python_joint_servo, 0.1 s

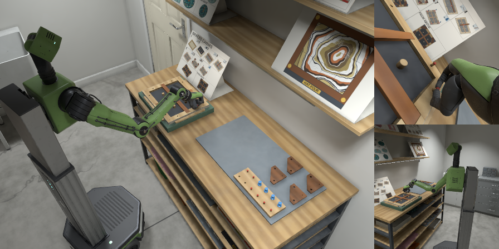R joints 36 12 74 -65 -8, 689 -294 59, 12 -26 -96, 99 2 12, 0, tips 18 36 105, 19 54 107, 6 45 63, -10 43 55. Torso joints 739. Base. Camera -367 -1237 1294, 51 51 -70, 66 -75 -6
arm.servo_j([0.622, 0.202, 1.285, -1.130, -0.145])
arm.gripper.move(0.000)
arm.move_thumb(0.018, 0.036, 0.105)
arm.move_index(0.019, 0.054, 0.107)
arm.move_middle(0.006, 0.045, 0.063)
arm.move_ring(-0.010, 0.043, 0.055)
torso.move(0.739)
base.move(0.000, 0.000, 0.000)

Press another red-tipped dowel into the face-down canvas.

arm.servo_j([0.621, 0.202, 1.258, -1.112, -0.147])
arm.move_thumb(0.021, 0.055, 0.095)
arm.move_index(0.023, 0.037, 0.095)
